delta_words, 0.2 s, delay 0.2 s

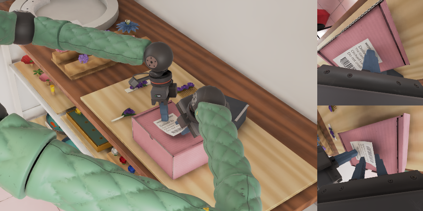R 70 1000 1183, -29 82 49, 48 57 -67, 25. L 18 1026 1260, 10 98 -15, 19 13 97, 0. Base. Camera 1945, 0 61 79, 100 0 0

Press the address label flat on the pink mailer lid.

R right 47 up 41 near 68 tipaway 0 open 28 L right 3 up 8 near 3 tipaway 0 B500500500
